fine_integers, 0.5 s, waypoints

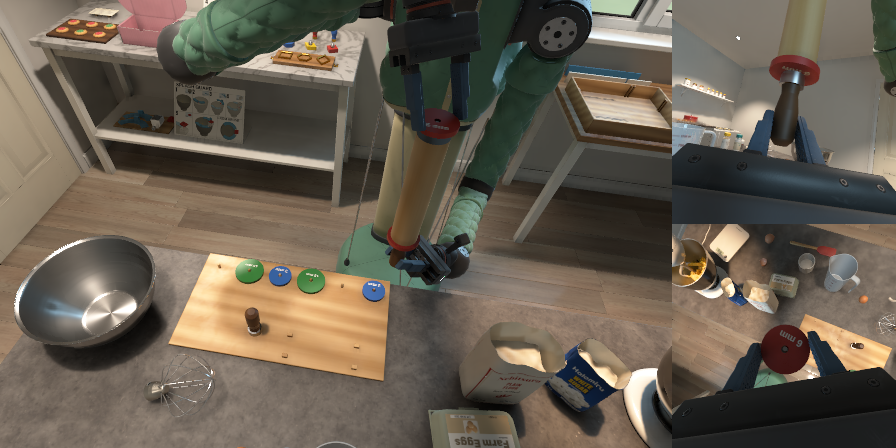R 700 62 533, 32 36 -87, 74 -67 -1, 61. L 699 61 202, 63 -55 54, -66 -75 0, 28. Camera 1187 84 824, -63 -20 -75, -37 93 5
70045,6231,53265,-26078,-11573,-6736,6053,69850,6057,20240,11900,-4447,21677,2777

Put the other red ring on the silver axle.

69979,6252,51960,-26074,-11574,-6745,8153,69864,6026,20349,11870,-4444,21687,0
